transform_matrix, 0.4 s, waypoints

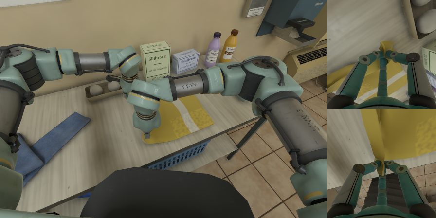R 401 97 960, 18 10 -98, -35 -93 -16, 0, tips 0 -9 147, 6 5 147, -5 5 147. L 582 193 949, 22 13 -97, 85 46 26, 6, tips 0 19 143, 5 3 146, -9 0 146. Base. Head 5 50. Camera 104 8 1451, 64 5 -77, 9 -100 0
right matrix: 0.921 -0.346 0.179 0.401 -0.367 -0.925 0.097 0.097 0.132 -0.155 -0.979 0.960; gripper: 0.000; thumb: 0.000 -0.009 0.147; index: 0.006 0.005 0.147; middle: -0.005 0.005 0.147
left matrix: -0.479 0.849 0.222 0.582 0.878 0.462 0.126 0.193 0.004 0.255 -0.967 0.949; gripper: 0.006; thumb: 0.000 0.019 0.143; index: 0.005 0.003 0.146; middle: -0.009 0.000 0.146
base: 0.000 0.000 0.000
head: 0.086 0.873

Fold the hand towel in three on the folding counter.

right matrix: 0.917 -0.359 0.174 0.405 -0.381 -0.917 0.119 0.089 0.116 -0.175 -0.978 0.958; gripper: 0.045; thumb: 0.000 0.022 0.124; index: -0.029 -0.017 0.112; middle: 0.031 -0.018 0.111
left matrix: -0.479 0.847 0.228 0.585 0.877 0.458 0.142 0.187 0.016 0.268 -0.963 0.948; gripper: 0.031; thumb: 0.000 -0.002 0.132; index: -0.032 0.018 0.111; middle: 0.027 0.016 0.114
